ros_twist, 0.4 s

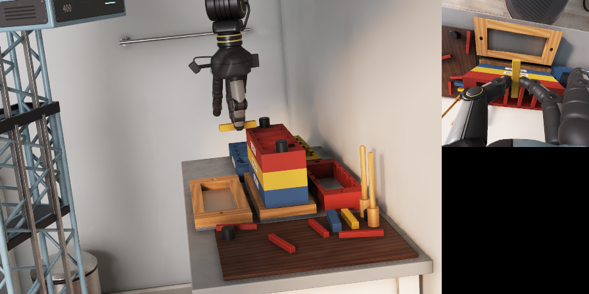R 511 86 214, 0 0 -100, -49 87 0, 12, tips 0 -19 176, 30 114 166, 0 17 178, -30 114 165. Base. Camera 1042 -1423 537, -35 91 -24, 94 34 -9

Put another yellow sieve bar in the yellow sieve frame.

twist: {linear: {x: -0.007, y: 0.282, z: 0.037}, angular: {x: 0.06, y: 0.01, z: -0.03}}
gripper: {position: 0.000}
thumb: {thumb_x: 0.000, thumb_y: 0.000, thumb_z: 0.000}
index: {index_x: 0.000, index_y: 0.000, index_z: 0.000}
middle: {middle_x: 0.000, middle_y: 0.000, middle_z: 0.000}
ring: {ring_x: 0.000, ring_y: 0.000, ring_z: 0.000}
cmd_vel: {linear: {x: 0.000, y: 0.000}, angular: {z: 0.000}}
